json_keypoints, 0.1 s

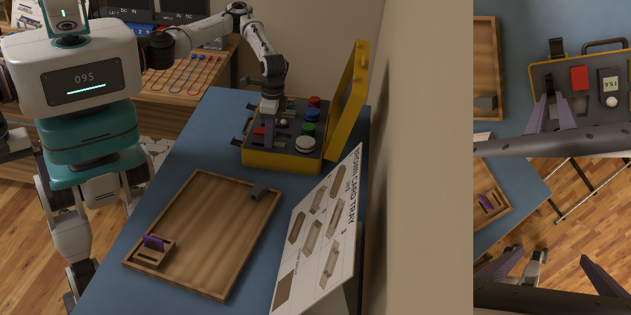R 372 -237 219, 0 0 -100, 0 -100 0, 128. L 278 490 77, 0 0 -100, -74 67 0, 19. Base. Camera 1299 -187 934, -70 38 -60, 48 88 0
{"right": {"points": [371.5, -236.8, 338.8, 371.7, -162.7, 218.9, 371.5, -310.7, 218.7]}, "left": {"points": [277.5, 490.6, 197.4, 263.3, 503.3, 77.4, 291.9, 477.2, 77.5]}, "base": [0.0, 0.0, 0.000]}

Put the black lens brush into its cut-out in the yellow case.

{"right": {"points": [371.9, -236.4, 338.6, 372.0, -162.3, 218.7, 371.8, -310.3, 218.6]}, "left": {"points": [277.4, 489.9, 197.9, 270.3, 496.9, 77.8, 285.2, 483.2, 77.9]}, "base": [0.0, 0.1, 0.000]}
